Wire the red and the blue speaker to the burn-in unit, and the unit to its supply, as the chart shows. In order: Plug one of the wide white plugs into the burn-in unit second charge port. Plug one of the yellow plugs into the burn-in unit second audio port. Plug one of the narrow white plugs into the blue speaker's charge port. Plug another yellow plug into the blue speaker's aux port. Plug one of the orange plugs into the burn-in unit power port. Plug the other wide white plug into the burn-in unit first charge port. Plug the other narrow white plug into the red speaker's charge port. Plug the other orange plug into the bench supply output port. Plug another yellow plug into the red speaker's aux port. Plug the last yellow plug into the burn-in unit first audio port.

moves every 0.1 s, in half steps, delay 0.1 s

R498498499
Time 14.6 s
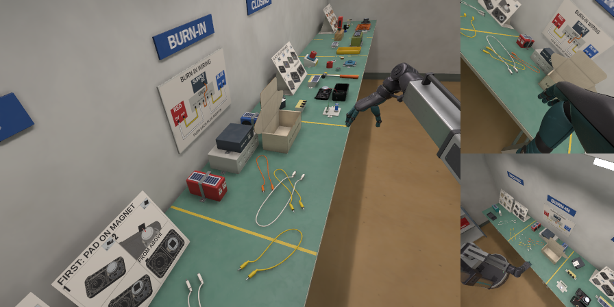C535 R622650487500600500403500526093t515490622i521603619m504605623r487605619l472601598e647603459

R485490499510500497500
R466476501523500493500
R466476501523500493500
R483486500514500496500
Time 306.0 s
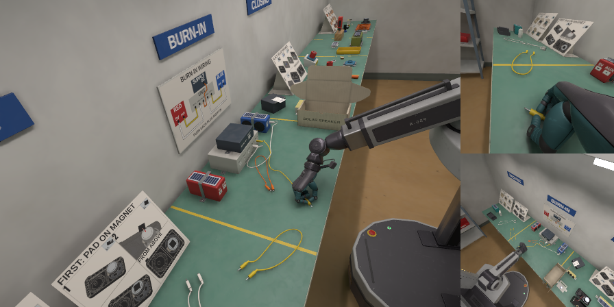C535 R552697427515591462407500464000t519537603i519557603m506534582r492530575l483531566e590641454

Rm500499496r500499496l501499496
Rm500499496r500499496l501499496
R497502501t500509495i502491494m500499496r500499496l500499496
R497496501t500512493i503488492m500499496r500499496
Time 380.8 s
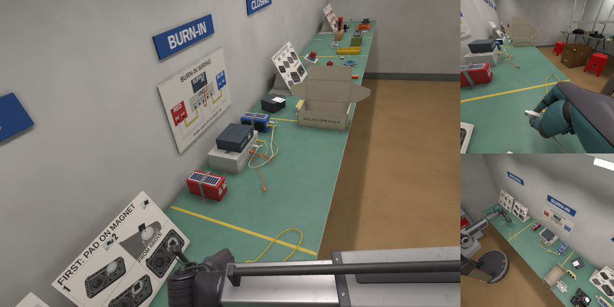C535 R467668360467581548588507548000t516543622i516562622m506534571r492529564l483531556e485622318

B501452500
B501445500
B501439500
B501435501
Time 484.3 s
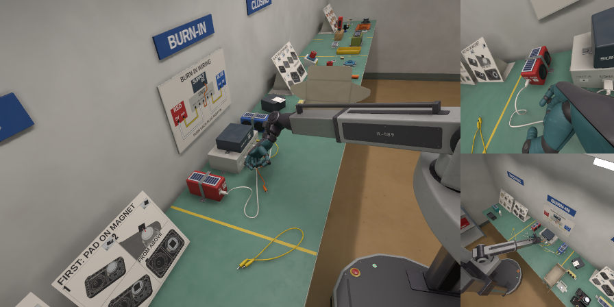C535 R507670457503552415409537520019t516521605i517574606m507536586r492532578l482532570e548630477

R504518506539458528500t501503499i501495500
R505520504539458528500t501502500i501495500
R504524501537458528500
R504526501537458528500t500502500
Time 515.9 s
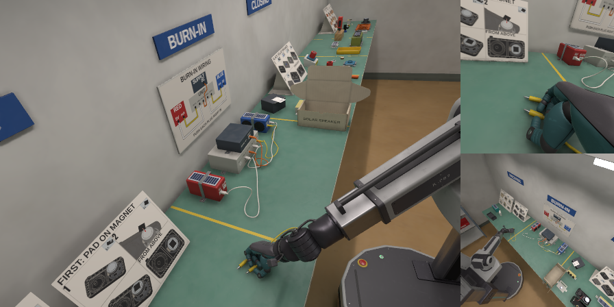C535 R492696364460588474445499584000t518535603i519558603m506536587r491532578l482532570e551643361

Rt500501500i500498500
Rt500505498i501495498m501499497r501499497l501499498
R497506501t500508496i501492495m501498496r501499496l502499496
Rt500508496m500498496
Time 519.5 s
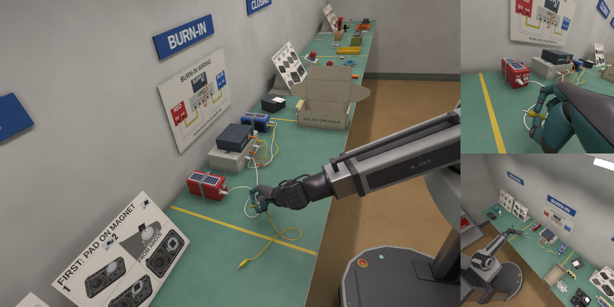C535 R499678417451587504489489599000t516537605i523554603m507533570r492529565l483531556e553630388

R511504610509536503500t502510495i500492495
R511504610509536503500
R507504589508528501500
R502502545504514499500t503510494
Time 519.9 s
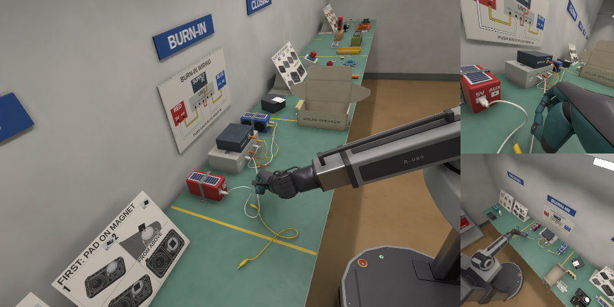C535 R503679443454585524518482597000t516543602i521551601m507533570r492529565l483531556e547634402

R499500510502506501500
hold
R499502502t503507496i501493496m500499499r500499497l500500499
R499498497500502500500t502504498i501496497r500499498
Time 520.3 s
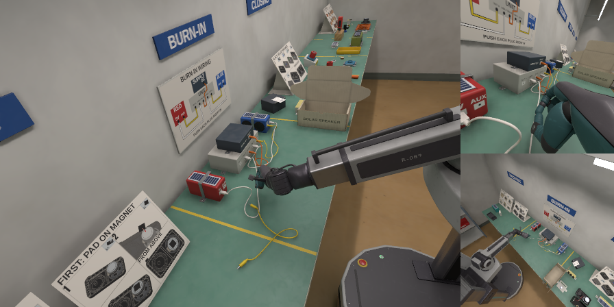C535 R503679446455585527522481596000t516543602i521551601m507533570r492529565l483531556e546634402

R500490483497506501500t502499500i500502499m500500504r500500502l501499503
R500488468495516502500t501491502i499510502m500502513r500501510l500500512
R499498453490528503500t500488500i497515504l499500511
R498508444486540504500t500489501m500503509l499501508
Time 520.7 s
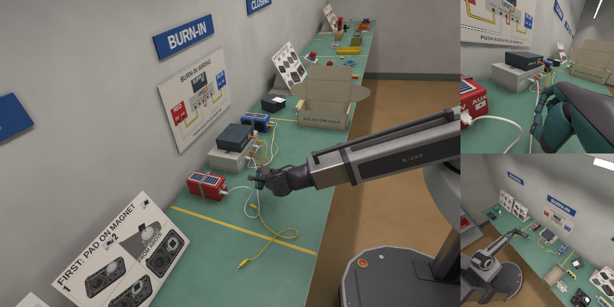C535 R503677442456585529530484594000t517538604i521557602m507533577r492529571l483530562e542632397

R499516441486546504500i498507502m499503507r500501503
R499520442484548503500i498502500r500501503l500501502
R497524448484546503500r500501503l500501502
R498528457488538504500r499501503l500501504
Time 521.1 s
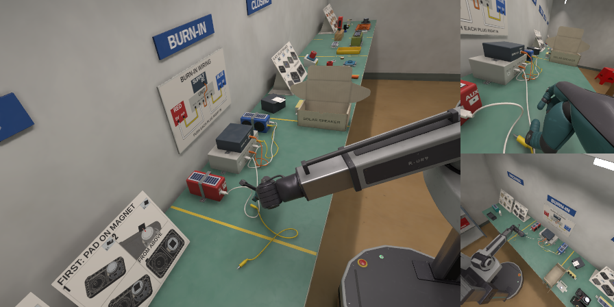C535 R504680431462586533557493582007t517530604i519567605m506536586r492530575l482531566e533632389

R498528468490524503500
R500524481494514500500
R499516491
R498506499498502499500
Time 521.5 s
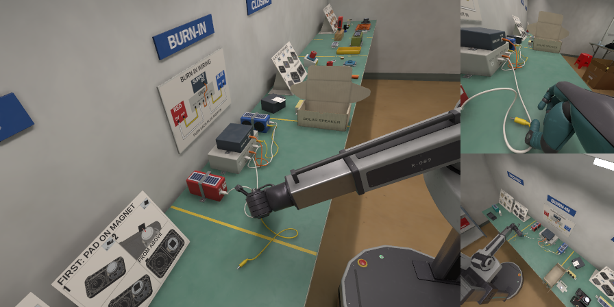C535 R504685423467587535572500569007t517529604i518567605m506536586r491531579l482532570e526635384

hold
hold
R488514515500496500500
R476526526500490500500t500501500
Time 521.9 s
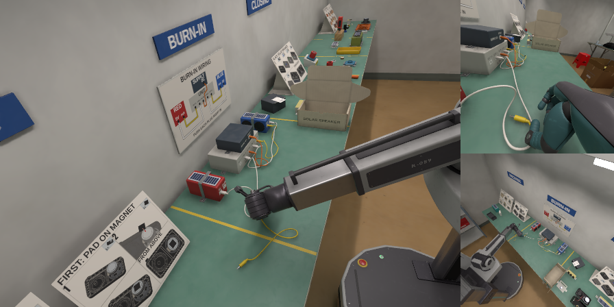C535 R503686423467588535573500569007t517529604i518567605m506536586r491531579l482532570e525637385

R473534529500488500500
R479534524500488500500
R486532516500492500500
R490526509500496500500
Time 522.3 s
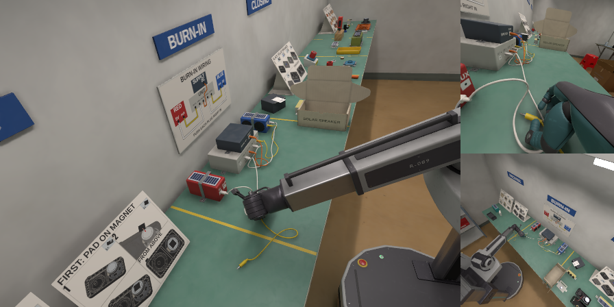C535 R499693428465588532567500574006t517530604i518567605m506536586r491531579l482532570e523642388

R494514504
R499504504
hold
Rt500503499i500498499m500500499r500499497l501500499
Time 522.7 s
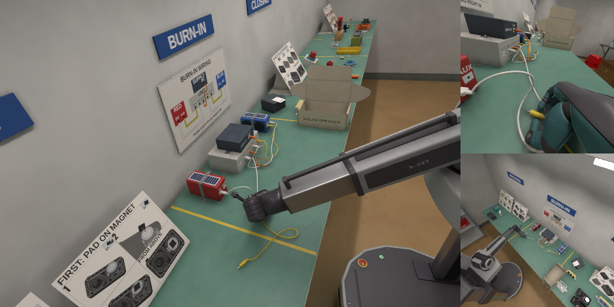C535 R497696429464588532566500575006t517530604i518566604m506536586r491531579l482532570e523645389

R499502502i500497499m501498496r501499496l501499497
Rr501499496l501499496
R499504502i500498500m500498496r500499496l501499496
Rm500498496r500499496l501500497
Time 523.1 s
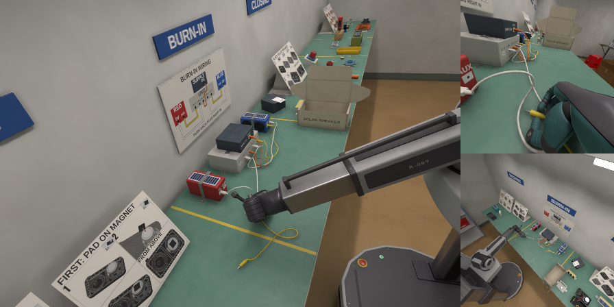C535 R497696429464588532566500575001t518533603i518563603m506534582r492530574l483531565e523645389

R500504500t500499501i500500501m500502505r500501503l499502505
R500506500t500502501i500497501m500503506
Rt499504501
Rt499504501i500496500
Ri500496500
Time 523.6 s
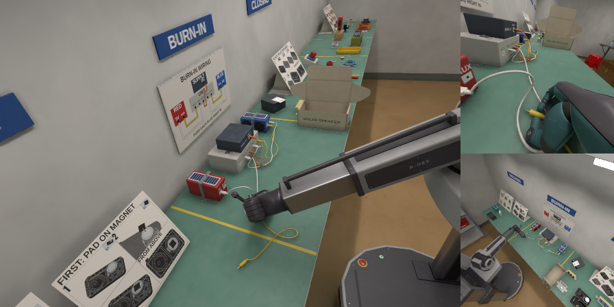C535 R498696429464588532566500575000t518535604i519561604m507536587r492531578l481533570e523645389

Rt499503500i501496499
R499506504t499502500i500500501
Rt499501499i500498499m500500499r500500499l501500500
Rt500504498i501495497m500498496r500499496l501499497
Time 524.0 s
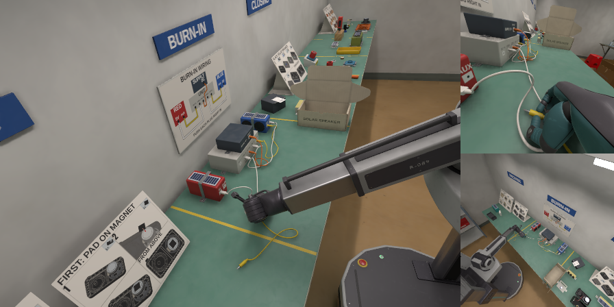C535 R497696429464588532566500575000t519536604i519558604m507536587r492531578l481533570e523645389

Rt500506497i501493496l502499496
Rm500498496r500499496
Rt500507497i502493496m500498496r500499496l502500496
Rm500498496r500499496l501499496
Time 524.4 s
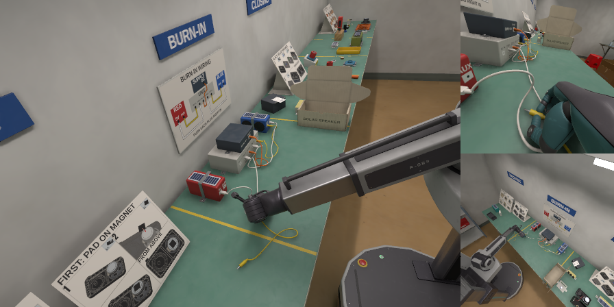C535 R497697429464588532566500575000t519537603i519557603m507535583r492530575l483532567e523645389

Rm500499496r500499496l501499496
Rm500499496r500499496l501499496
Rt500507496m500499496r500499496l501500496
Rm500499496r500499496
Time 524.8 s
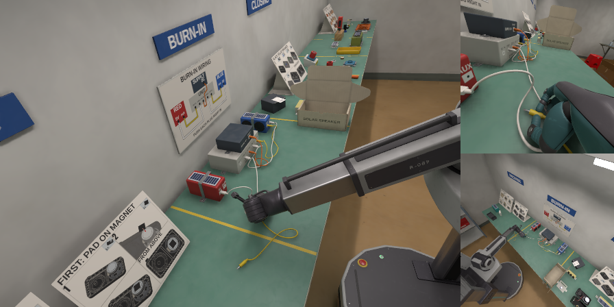C535 R497697429464588532566500575000t519537603i521557603m507533577r492529570l483530561e523645389

Rt500508496i500492496m500499496r500499496l500500498
R499496504m500500496r500500496l500500498
R499488502t500509495
R494484494t500508495m500500497
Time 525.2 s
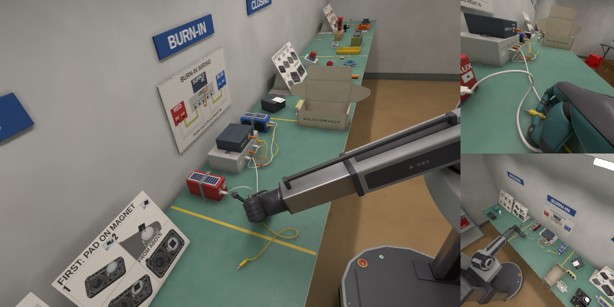C535 R497696429464588532566500575000t518537604i520557603m507532572r492528566l483531557e523644389

R489486482t500505497i500496498m500501498r499501497
R484494473500498500500t500504498i500497499r499501498
R483498471
R483500471i501496498m500500501l501500501
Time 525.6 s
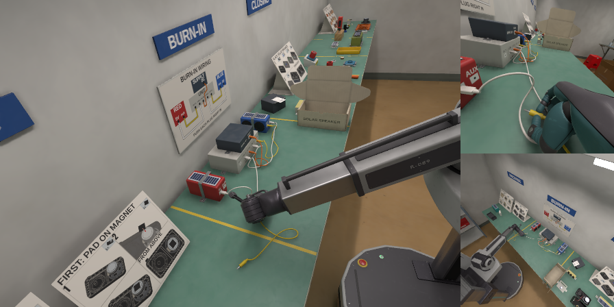C535 R495694424464588532565500576000t518537604i519557604m507533570r492529564l483531556e520643385

R484502471l501500502
R488508479
R491512489498498499500
hold
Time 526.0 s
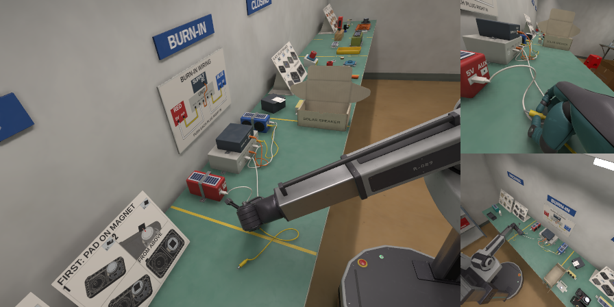C535 R492695419464588532565500576000t518537604i519557604m507533571r492529565l483531557e518644381

R498504499
hold
R499500502
hold
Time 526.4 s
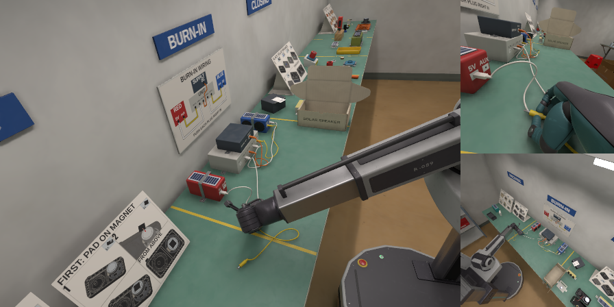C535 R492695418464588531565500576000t518537604i519557604m507533571r492529565l483531557e518644380

hold
hold
R499504502t501504497i500497498m500500502r500500499l501500502
R499508502
R499510502r500501500
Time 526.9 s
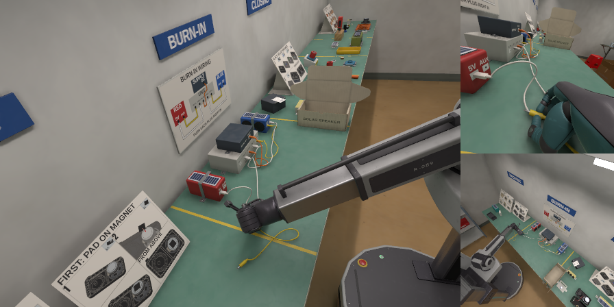C535 R492696418464588531565500576000t519537603i519558603m507532572r492529565l483531557e518644381

Ri501496498
Rt500504498i501495498m500500499r500500498
R497506501t500505498i501494498m500500498l501500500
Ri501493497
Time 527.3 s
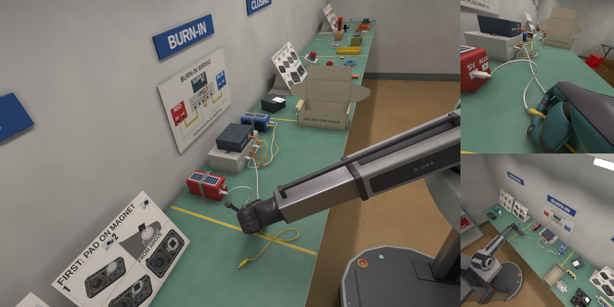C535 R492696418464588531565500576000t520538603i519558603m507532572r492529565l483531558e518645381

Rt500507497l500500499
Rm500500499
Ri501493497r499500498
hold
R499502502t500510495i502490495
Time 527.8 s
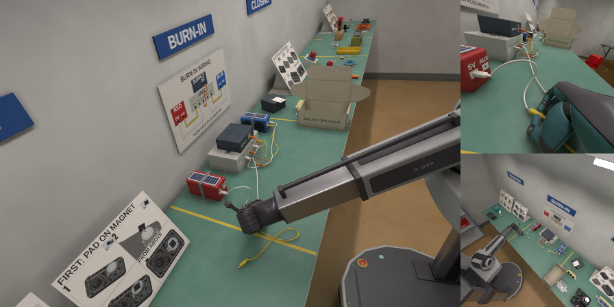C535 R492696418464588531565500576000t520538603i519557603m507533570r492529564l483531557e518645380

R499496502t500511494i502489493
R499490502
R499484502
R499478502t500508495i498493496
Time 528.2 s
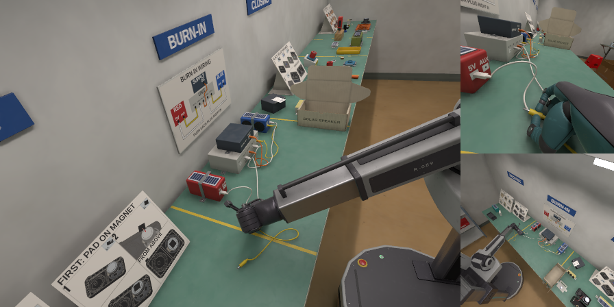C535 R492695418464588531565500576000t519537604i523556603m507532570r492529564l482531556e518644381

R499474502t501505496i497496498m500500499
R499480502
Ri500496498
R499498502
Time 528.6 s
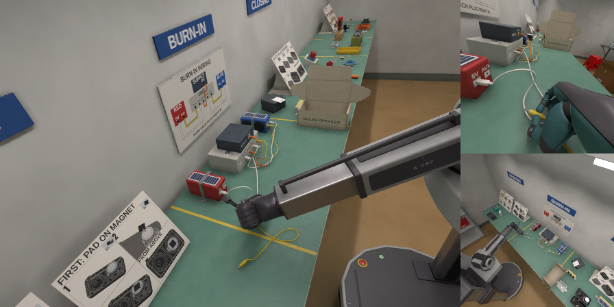C535 R492690418464588531565500576000t519537604i519557604m507532570r492529564l482531556e518639381

hold
hold
R501488504499500502500t500506497i501494497
R502468505497498503500
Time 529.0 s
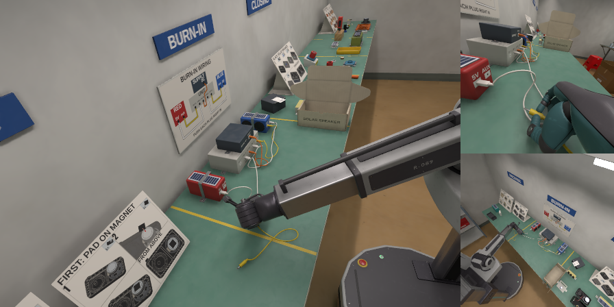C535 R492690418464588531565500576000t520538603i519558604m507532570r492529564l482531556e518638381

R512456519494494506500
R527454543488490511500
R538462562482488515500
R539472571479486518500
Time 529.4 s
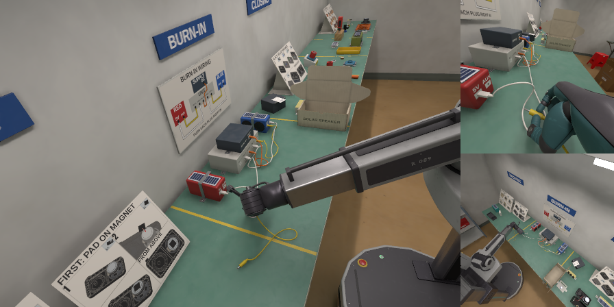C535 R496681424457587522560509579000t519537604i519557604m507532569r492529564l482531556e529628391

R524488578476484519500
R504504582476484519500t500507496
R478518575476484519500t501508495i502492496
R458526562476484519500t501510494i502491495
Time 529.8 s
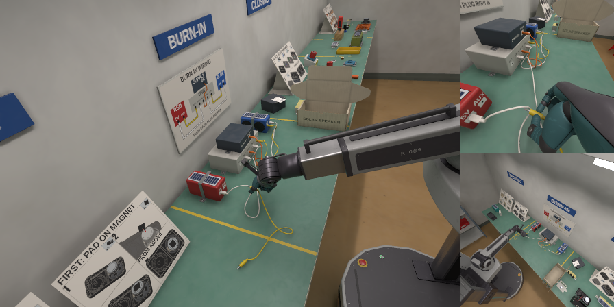C535 R499679439443582502548531582000t519537604i519557604m507532569r492529564l482531556e540625411

R441528543479486518500t501511493i502490493
R432526525482486515500t501513492i502489492
R438520508487490513500t501514491i502488492
R451512496491494508500
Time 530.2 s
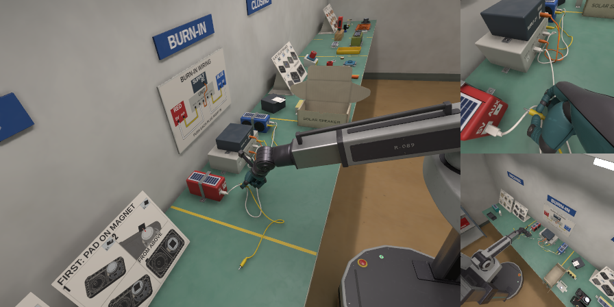C535 R486684447435574484535548580000t519537604i519556603m507532569r492529564l482531556e533629424

R468506493t501515491i503488493
R487502495497498501500t501513492i502490494
Rt500509495i501494497
Rt500507496i501495498
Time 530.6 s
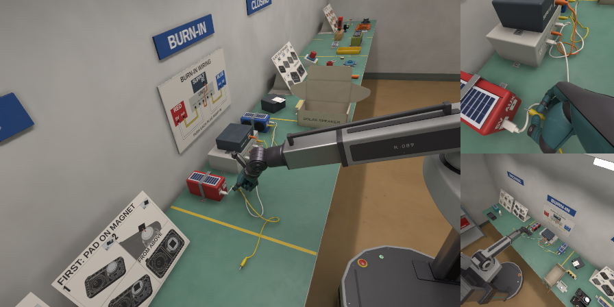C535 R481685446433572480532552580000t519538604i519556603m507532569r492529564l482531556e530630424

hold
Ri501494497
hold
R498502499
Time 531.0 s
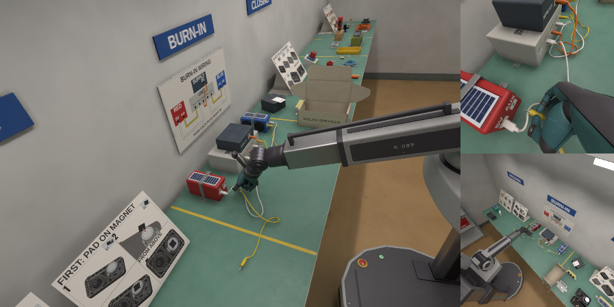C535 R481685445433572480532552579000t519538604i519557604m507532569r492529564l482531556e531630424

hold
hold
hold
hold
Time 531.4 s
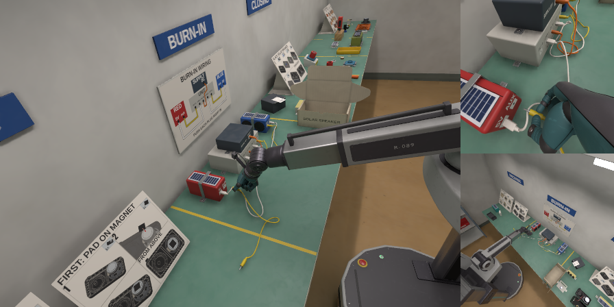C535 R481686445433572480532552580000t518537604i519557604m507532569r492529564l482531556e531630424

hold
hold
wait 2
R502488501
R502476501
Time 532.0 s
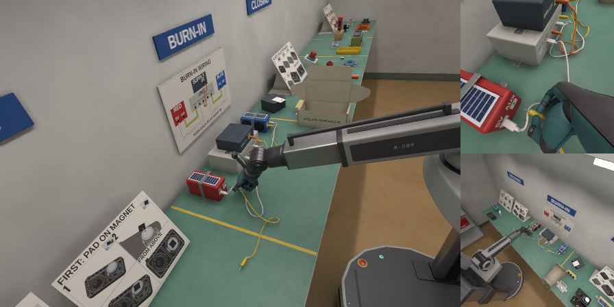C535 R481685445433572480532552579000t518537604i519557604m507532569r492529564l482531556e531629424

R499472502
R495476502
R489484507
R484492509
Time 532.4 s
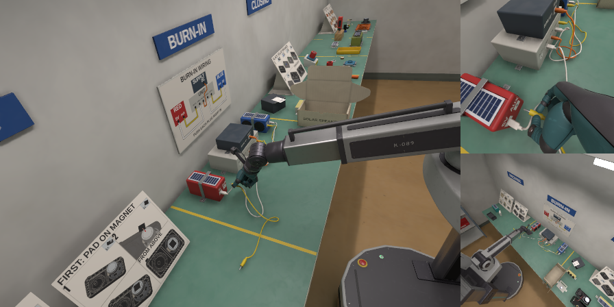C535 R480680446433572480532552580000t518537604i519557604m507532569r492529564l482531556e530625424

R487496506
hold
hold
hold
R497514503
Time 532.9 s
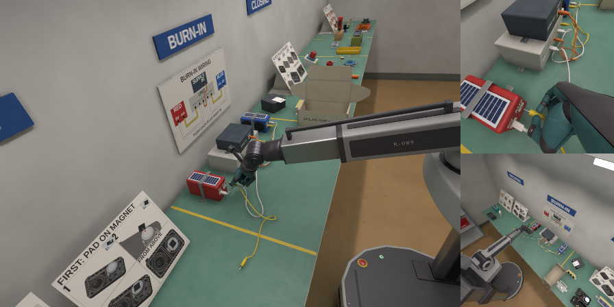C535 R478679446433572480532552580000t518537604i519557604m507532569r492529564l482531556e529624425

R494526506
R492530506
R494528504
R497524503t500507496i502493495
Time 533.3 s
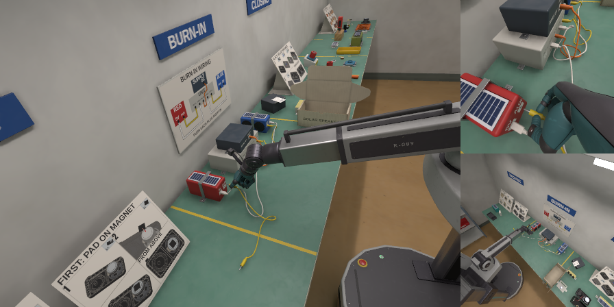C535 R477684447433572480532552579000t518537604i519557604m507532569r492529564l482531556e527630426

R499518504
R499510502
hold
hold
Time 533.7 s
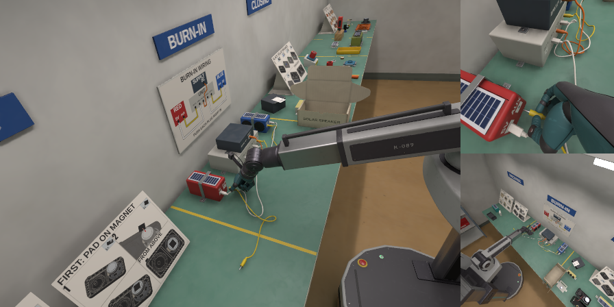C535 R477687447433572480531552579000t518537604i521556603m507532569r492529564l482531556e527632426

hold
hold
hold
R497500501496504492500
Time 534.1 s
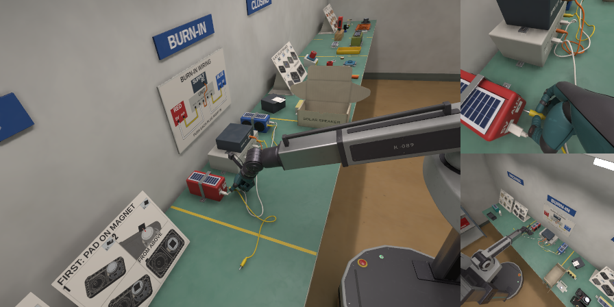C535 R477687447433572480532552579000t518537604i521556603m507532569r492529564l482531556e527632426

R497498501491508482500
R495496502490510480500
R495496502489510482500t501508495i500493496
R492498504494506487500t501509494i500492495
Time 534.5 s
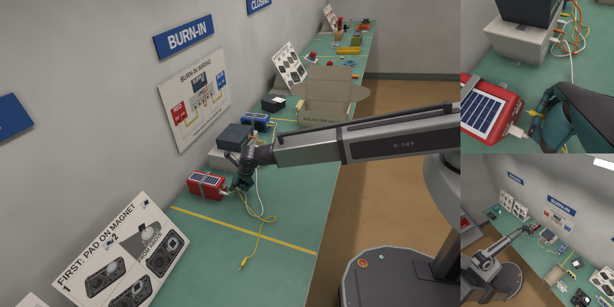C535 R477687447440578479542552574000t517537604i521556603m507532569r492529564l482531556e520628428

R492498506t501508495i501493496
R492500506t501507496i501494497
R492500504
R492500504
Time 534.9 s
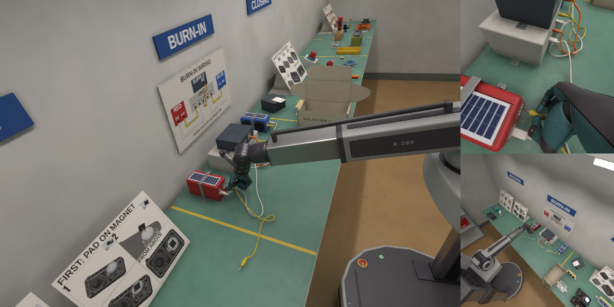C535 R475687448443579479545552573000t518538604i519556603m507532569r492529564l482531556e517628429

R494500504
R497500503
Rt501508495i501492496
Rt502510494i502491495
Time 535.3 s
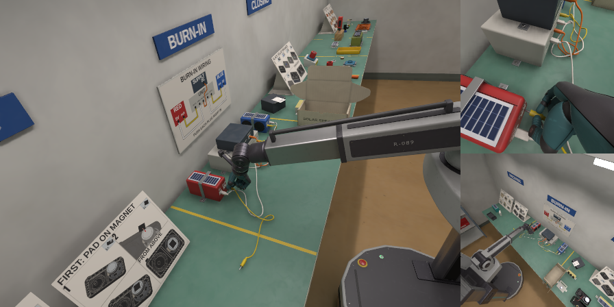C535 R475687449443579479545552573000t517538604i519556603m507532569r492529564l482531556e516628429

Rt502511493i502490494
Rt502513491i503488492
R499500502t502514491m500500501
R503500499t502515490i502487491
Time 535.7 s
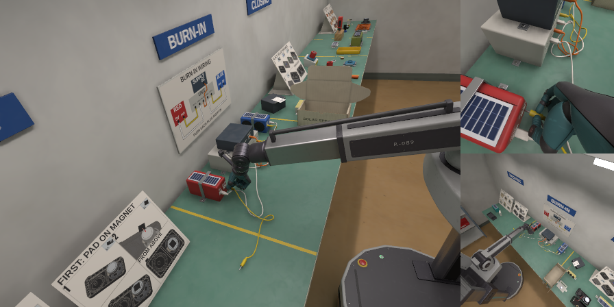C535 R475687449443579479545552573000t517538604i519556603m507532569r492529564l482531556e516628429

R503498499t502511493i502490494
R501494498t501507496i501494497m500500499
Rm500500499
Ri501494496
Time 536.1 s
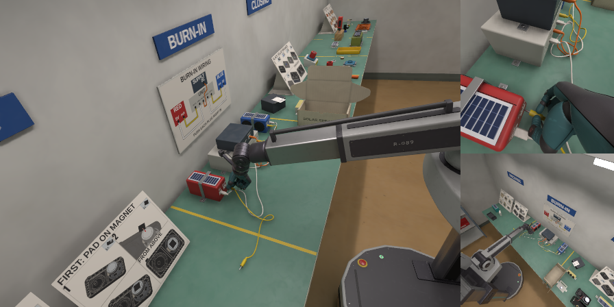C535 R475686448443579479545552573000t518537604i519556603m507532570r492529564l482531556e517627429

hold
hold
R498500499
hold
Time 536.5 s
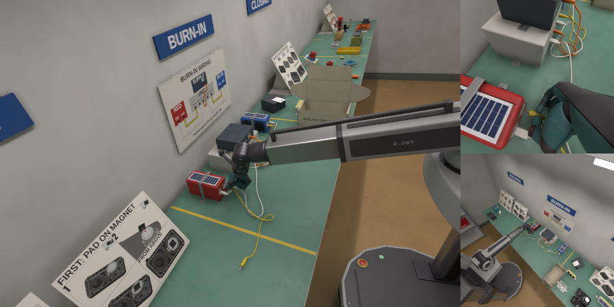C535 R475686448443579479545552573000t518537605i520556603m507532569r492529564l482531556e517627428

R495498502
R494500504
R494500504
R492500504
